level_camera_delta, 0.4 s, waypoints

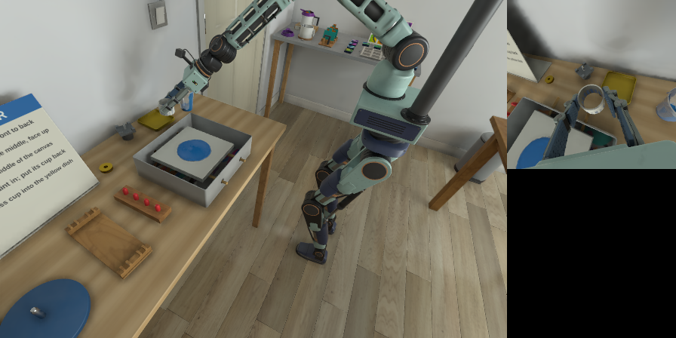R -264 503 812, -70 71 -8, -11 0 99, 53. Base. Camera 641, 7 70 71, 100 -9 0

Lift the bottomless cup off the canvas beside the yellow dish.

R443526572500501500498 B500500500
